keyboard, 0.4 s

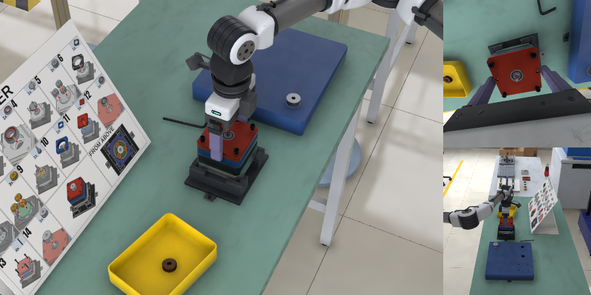R 21 921 886, 0 100 0, 45 1 89, 97. Camera 1024, 0 73 68, 100 -1 0

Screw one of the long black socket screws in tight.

> r4 z7
